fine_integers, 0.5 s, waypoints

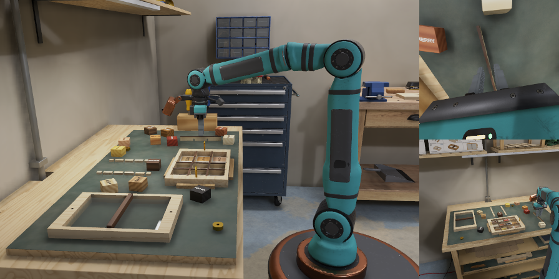R 580 -217 56, 0 0 -100, -2 100 0, 22. Base. Camera 443 1218 466, 7 -95 -29, -100 -7 -1
57993,-21714,5590,371,-31385,-37,2213,0,0,0

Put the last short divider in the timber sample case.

57984,-21733,3743,369,-31389,-37,2213,0,2,0
